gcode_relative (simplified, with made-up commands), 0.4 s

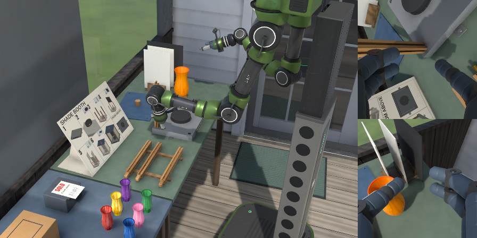R 600 -334 1148, 84 -29 -47, -31 -95 4, 32, tips 0 -25 146, 12 23 146, -12 23 147. L 567 193 975, 36 -67 -65, -51 44 -74, 45, tips 0 32 146, 12 -31 147, -12 -31 147. Base. Camera -376 1708 2123, 41 -73 -54, -87 -49 1

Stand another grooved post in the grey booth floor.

T1 G91 G1 X0.0 Y0.0 Z0.0 A0.0 B0.0 C0.0 S32.0
T2 G91 G1 X-7.6 Y10.8 Z-11.4 A7.4 B0.3 C-14.8 S45.6
